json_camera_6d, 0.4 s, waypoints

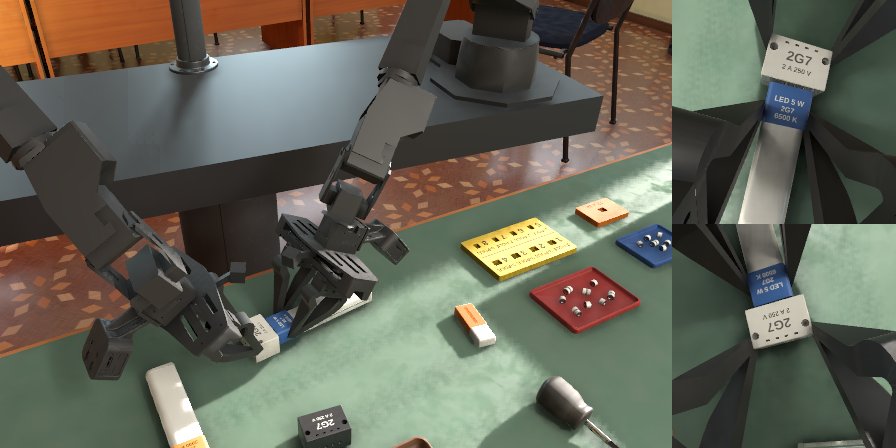R -103 126 690, 46 55 70, 53 46 -71, 44. L -54 113 721, -42 88 24, -55 -46 70, 31. Camera 514, -1 -83 -56
{"right": {"position": [-0.103, 0.126, 0.690], "rotation": [0.714, -0.696, 0.075, 0.527, 0.463, -0.712], "gripper": 0.044}, "left": {"position": [-0.054, 0.113, 0.721], "rotation": [-0.719, -0.158, -0.677, -0.555, -0.456, 0.696], "gripper": 0.031}}

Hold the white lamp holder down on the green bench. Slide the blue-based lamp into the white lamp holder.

{"right": {"position": [-0.103, 0.126, 0.691], "rotation": [0.714, -0.696, 0.076, 0.527, 0.463, -0.712], "gripper": 0.039}, "left": {"position": [-0.056, 0.113, 0.721], "rotation": [-0.714, -0.160, -0.682, -0.560, -0.455, 0.693], "gripper": 0.026}}
